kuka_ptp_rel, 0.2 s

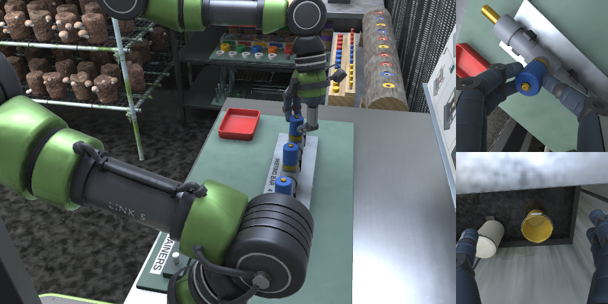R joints 5 44 32 -3 -116 -5, 625 -271 87, 0 0 -100, 100 0 0, 126, tips 0 -75 146, 12 74 147, -12 74 147. L joints 5 39 49 20 -78 115, 687 270 115, -17 26 -95, 50 -81 -31, 20, tips 0 19 143, 12 -18 146, -12 -19 146. Torso joints 829. Base. Camera 728 -549 617, -20 79 -58, 98 21 -4

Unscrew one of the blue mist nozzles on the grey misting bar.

R: PTP_REL {A1 0.01, A2 0.07, A3 -0.15, A4 0.00, A5 0.08, A6 -0.01}
L: PTP_REL {A1 -0.05, A2 -0.02, A3 0.05, A4 -0.81, A5 1.04, A6 3.30}
L: GRIP(7.0)
L: SET_thumb({thumb_x 0.0, thumb_y 18.1, thumb_z 7.5})
L: SET_index({index_x 0.0, index_y -15.4, index_z 6.0})
L: SET_middle({middle_x 0.0, middle_y -16.0, middle_z 7.4})
